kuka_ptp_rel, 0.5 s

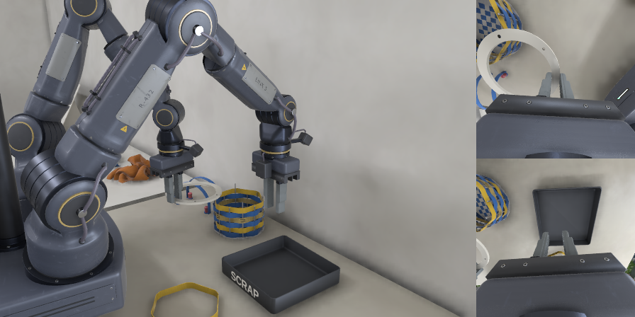R joints -11 37 -7 92 -20 54 10, 506 -181 171, 0 0 -100, 12 -99 0, 27. L joints -38 36 -16 120 -16 35 -34, 361 73 133, 0 1 -100, -95 -31 -1, 16. Torso joints 561. Base. Camera -23 -924 576, 48 82 -31, 86 -51 -1

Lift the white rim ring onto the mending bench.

R: PTP_REL {A1 0.01, A2 0.06, A3 0.00, A4 -0.08, A5 0.01, A6 0.03, A7 -0.02}
L: PTP_REL {A1 -1.97, A2 9.87, A3 -4.22, A4 13.30, A5 -4.02, A6 -22.64, A7 6.29}
L: GRIP(9.3)
